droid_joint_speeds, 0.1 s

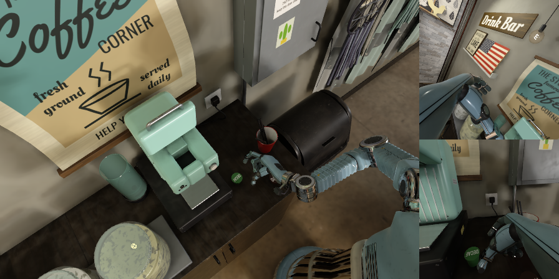R joints -4 45 -26 123 -21 -77 127, 455 -323 82, 60 28 -75, 43 -90 1, 45, tips 16 42 127, 16 136 127, 7 69 81, -9 63 72, -20 61 63. L joints 85 76 -5 102 87 -91 101, 437 189 743, 23 -90 -37, -96 -28 7, 108, tips 16 -23 126, 25 -155 127, 7 -155 127, -11 -156 122, -28 -156 103. Torso joints 703. Camera 446 111 1190, 15 -44 -88, -98 -16 -9

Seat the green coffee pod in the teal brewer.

[-0.01, 0.00, 0.00, -0.04, -0.01, 0.04, 0.02, 0.59, 0.000, 0.000, 0.000, 0.000, 0.000, 0.000, 0.000, 0.000, 0.000, 0.000, 0.000, 0.000, 0.000, 0.000, 0.000, 0.01, 0.00, -0.01, 0.00, 0.00, 0.00, 0.00, 0.00, 0.000, 0.000, 0.000, 0.000, 0.000, 0.000, 0.000, 0.000, 0.000, 0.000, 0.000, 0.000, 0.000, 0.000, 0.000, -0.001]
